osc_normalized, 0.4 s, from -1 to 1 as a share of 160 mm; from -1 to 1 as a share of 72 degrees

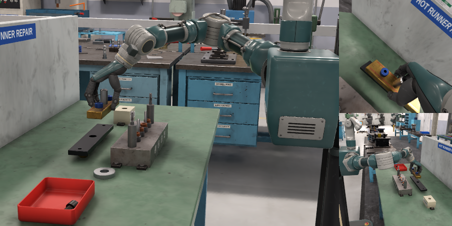R 577 -116 128, -1 7 -100, 98 20 1, 38, tips 16 20 124, 22 75 125, 3 72 125, -12 69 122, -28 70 109. Base. Camera 172 1201 450, 15 -96 -24, -99 -16 2

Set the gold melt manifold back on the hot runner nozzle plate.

[-0.336, 0.001, 0.057, 0.003, 0.005, -0.001, 0.52, 0.000, 0.000, 0.000, 0.000, 0.000, 0.000, 0.000, 0.000, 0.000, 0.000, 0.000, 0.000, 0.000, 0.000, 0.000, 0.000, 0.000, 0.000]
